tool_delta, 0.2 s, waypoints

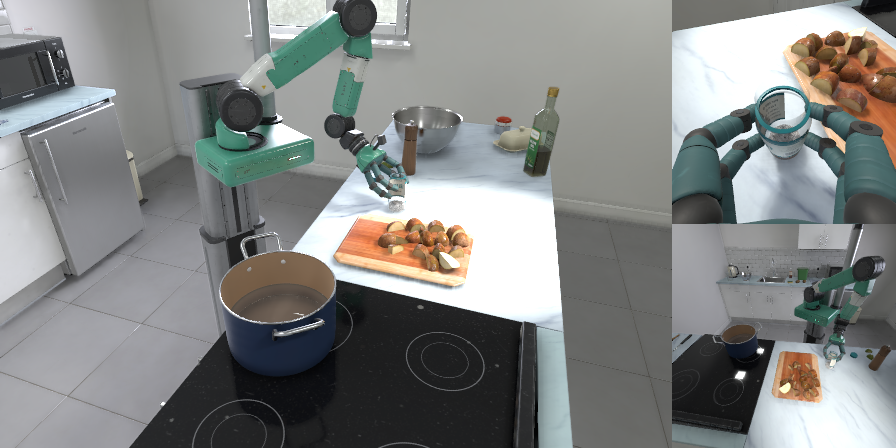R 171 608 1217, 65 57 -50, -61 0 -79, 40, tips 19 -28 146, 18 28 146, -18 28 146, -18 -29 146. Camera 678, 0 51 86, 100 1 0

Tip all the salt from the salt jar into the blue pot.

R518501490500499500485t500516495i500475492m500475492r500525492
